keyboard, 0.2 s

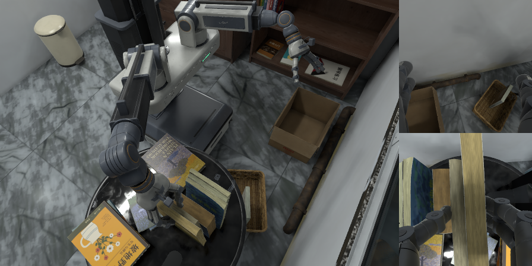R -119 703 170, 35 91 -24, -58 1 -82, 30, tips 0 -23 145, 12 24 146, -12 24 147. L 403 817 753, 39 58 -72, -81 -15 -56, 126, tips 0 75 145, 12 -74 147, -12 -74 147. Camera 1593, -6 86 51, 100 7 0

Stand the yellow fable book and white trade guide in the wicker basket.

R> x15
